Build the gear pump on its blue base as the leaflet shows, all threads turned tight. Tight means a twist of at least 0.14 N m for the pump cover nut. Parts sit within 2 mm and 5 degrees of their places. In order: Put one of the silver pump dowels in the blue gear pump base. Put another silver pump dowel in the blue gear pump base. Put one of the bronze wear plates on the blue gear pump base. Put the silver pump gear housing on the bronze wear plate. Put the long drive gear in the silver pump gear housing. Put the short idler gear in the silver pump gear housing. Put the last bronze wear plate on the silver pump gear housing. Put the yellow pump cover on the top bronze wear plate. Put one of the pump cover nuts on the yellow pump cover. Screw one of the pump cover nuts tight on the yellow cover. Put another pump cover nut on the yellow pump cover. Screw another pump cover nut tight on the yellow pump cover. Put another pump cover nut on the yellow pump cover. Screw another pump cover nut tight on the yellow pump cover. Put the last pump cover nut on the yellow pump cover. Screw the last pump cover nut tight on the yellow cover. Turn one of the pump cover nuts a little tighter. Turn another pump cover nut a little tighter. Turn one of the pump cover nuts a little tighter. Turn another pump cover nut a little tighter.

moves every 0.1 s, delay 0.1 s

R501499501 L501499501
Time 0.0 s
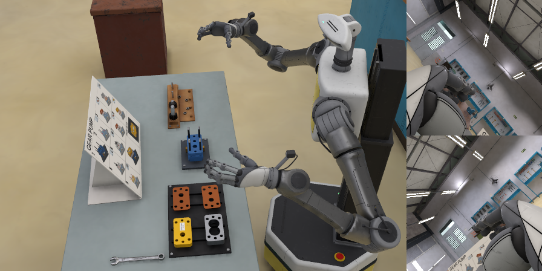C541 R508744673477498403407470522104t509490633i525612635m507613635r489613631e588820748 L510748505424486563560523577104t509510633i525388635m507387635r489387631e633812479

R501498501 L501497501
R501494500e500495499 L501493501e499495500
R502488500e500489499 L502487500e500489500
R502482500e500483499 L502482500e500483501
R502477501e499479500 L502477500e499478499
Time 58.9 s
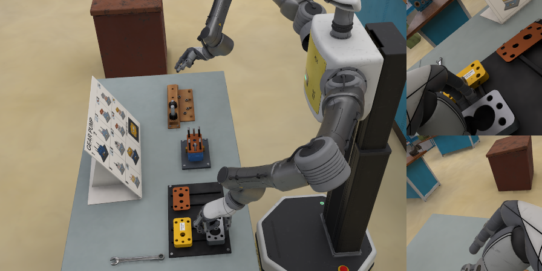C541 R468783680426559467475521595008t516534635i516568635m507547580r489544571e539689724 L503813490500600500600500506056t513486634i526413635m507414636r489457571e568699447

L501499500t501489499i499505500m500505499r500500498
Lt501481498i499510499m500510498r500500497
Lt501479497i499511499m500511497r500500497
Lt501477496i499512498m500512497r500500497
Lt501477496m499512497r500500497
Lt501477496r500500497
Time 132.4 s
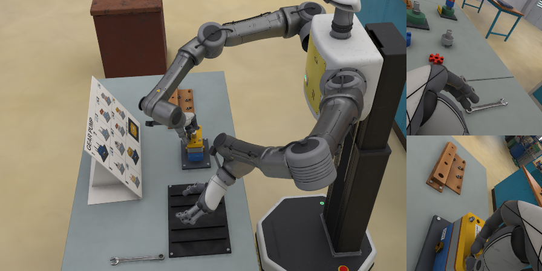C541 R481792576521598496528498596001t518538622i519563624m507547573r489545564e505716622 L479783490422559523513480597068t512491634i526407635m507407635r489456571e562699449

R502499501t500499500
Rt500497500i500503500m500500501r500499501
Ri499502500m500500504r500499504
Ri499502500m500500505r500499505
Rt500499500m499500505r500500505
R502499502r500500503
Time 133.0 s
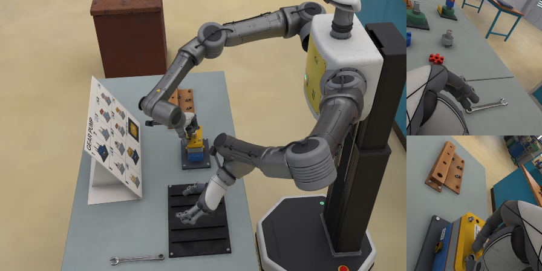C541 R481792576521598496528498596006t517535622i518567624m507547578r489544569e505716622 L479783490422559523513479597068t512491634i526407635m507407635r489456571e562699449

hold
Rm500500501
hold
hold
R502498500500476501500
R502498499500451501500
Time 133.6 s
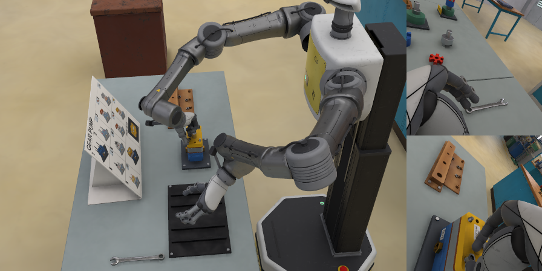C541 R481792576521598500507499600006t517535622i518567624m507547579r489544571e505714621 L479783490422559523513480597068t512491634i526407635m507407635r489456571e562699449

R502497498500439500500
R502497499500438500500e503463501
R502498500500438500500m500500501
R502498501500438501500
R502499501499439501500
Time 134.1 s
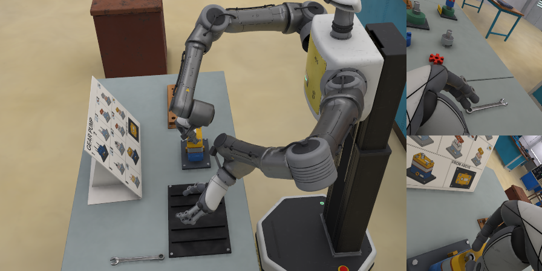C541 R481792576509598519414498551006t517535622i518567624m507547580r489544571e506696624 L479783490422559523513479597068t512491634i526407635m507407635r489456571e562699449

R503500501499439500500t500502500i500498500
R504501501500439500500t501505500i501495500
R504501501499444500500
R503501502499465500500t501505500i501495500
R501500501499491500500t501505500i499500500
